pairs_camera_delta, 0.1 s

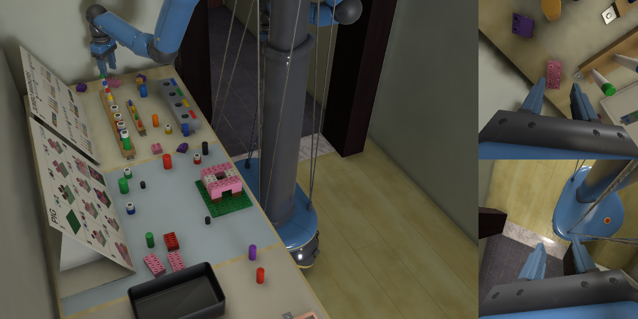R 138 -393 1897, 16 80 58, -54 56 -63, 46. L -506 -348 1859, 0 74 68, -42 61 -67, 45. Base. Camera 1056, 0 -75 -67

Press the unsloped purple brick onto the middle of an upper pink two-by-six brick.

R: position x=+0 y=+0 z=+0 rotation rx=+0.0 ry=+0.0 rz=+0.0 | L: position x=-48 y=+14 z=+1 rotation rx=+0.0 ry=-5.2 rz=-4.7 | base forward=+0 left=+0 turn_left=+0.0
